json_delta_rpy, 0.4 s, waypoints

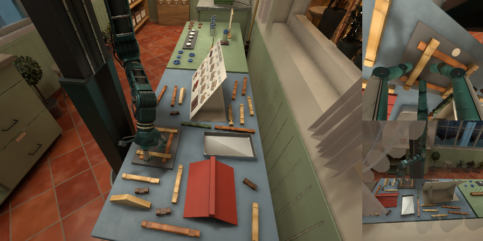R 182 -196 52, 2 16 -99, 2 99 16, 41, tips 0 -34 152, 22 13 152, -23 13 152. Base. Camera 385 -600 666, -14 69 -71, 99 17 -3

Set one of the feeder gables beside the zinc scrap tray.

{"arm": {"position": {"x": 13.2, "y": 68.3, "z": 36.7}, "rotation": {"roll": 7.2, "pitch": 11.8, "yaw": 15.4}, "grip": 0.30, "thumb": {"thumb_x": 0.0, "thumb_y": 3.0, "thumb_z": 0.0}, "index": {"index_x": 3.2, "index_y": 2.1, "index_z": 0.0}, "middle": {"middle_x": -2.9, "middle_y": 2.1, "middle_z": 0.8}}}
